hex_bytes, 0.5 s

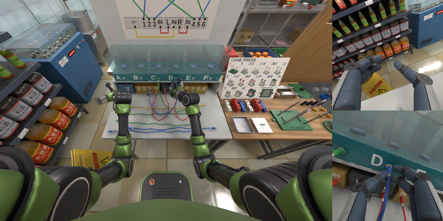R 67 517 605, 0 16 99, 91 -42 7, 5, tips 0 -8 145, 12 20 147, -12 9 145. L -416 537 469, -93 34 10, 24 38 89, 26, tips 0 22 145, 12 -20 146, -12 -21 146. Base. Head 0 55. Camera 1503, 0 82 57, 100 0 0

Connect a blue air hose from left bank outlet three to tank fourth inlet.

82D81889B86370181CFFF8008008008008008008008008008007F67FF800800800CA8800800800800800800800800800800800800800800
